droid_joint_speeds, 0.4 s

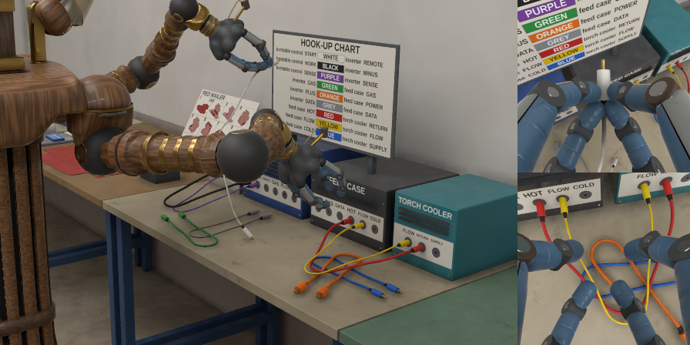R joints 81 97 -88 134 -121 70 26, 658 -409 201, 64 -12 -76, -66 -60 -46, 47, tips 0 -42 179, 42 0 179, 0 24 179, -25 0 179. L joints 18 97 -52 113 -120 99 13, 672 -105 524, 73 -36 -58, 5 -82 58, 8, tips 0 19 180, 17 0 180, 4 -8 173, -8 5 173. Torso joints 202. Base. Camera -699 -1925 821, 58 77 -26, 80 -60 1

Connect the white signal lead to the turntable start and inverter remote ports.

[-0.20, 0.02, -0.01, 0.05, -0.04, 0.21, 0.30, 0.76, 0.000, 0.000, 0.000, 0.000, 0.000, 0.000, 0.000, 0.000, 0.000, 0.000, 0.000, 0.000, 0.30, -0.04, -0.10, 0.29, 0.11, -0.03, 0.18, 1.00, 0.000, 0.000, 0.000, 0.000, 0.000, 0.000, 0.000, 0.000, 0.000, 0.000, 0.000, 0.000, 0.001, 0.000, 0.000, 0.000]
